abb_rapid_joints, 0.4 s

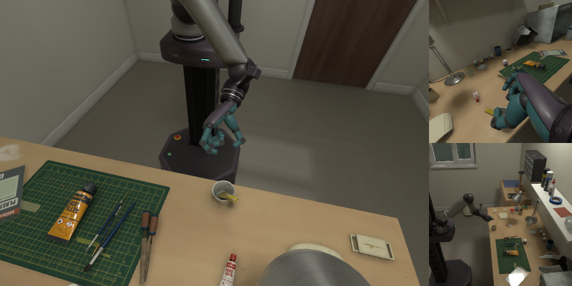R joints -6 52 41 114 56 -69 19, 554 248 189, 61 42 -67, 60 -80 5, 28, tips 16 17 106, 16 77 108, 6 44 74, -10 40 66, -22 39 60. Torso joints 706. Camera 928 297 632, -66 -14 -73, -23 97 1
MoveAbsJ [-6.4,51.7,40.8,113.6,55.7,-69.3,19.1], vmax, fine, tool0;
g_MoveTo 28.1;
Set_thumb [16.2,17.1,106.5];
Set_index [16.2,76.8,107.6];
Set_middle [6.1,43.7,74.0];
Set_ring [-9.9,40.2,66.1];
Set_little [-21.5,39.2,59.9];
Set_torso [706.2];

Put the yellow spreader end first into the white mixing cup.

MoveAbsJ [-6.1,50.9,41.1,114.2,56.2,-69.2,18.9], vmax, fine, tool0;
g_MoveTo 28.4;
Set_thumb [16.0,17.3,106.3];
Set_index [15.6,76.3,107.3];
Set_middle [6.1,43.1,73.9];
Set_ring [-9.9,40.2,66.2];
Set_little [-21.3,39.3,60.0];
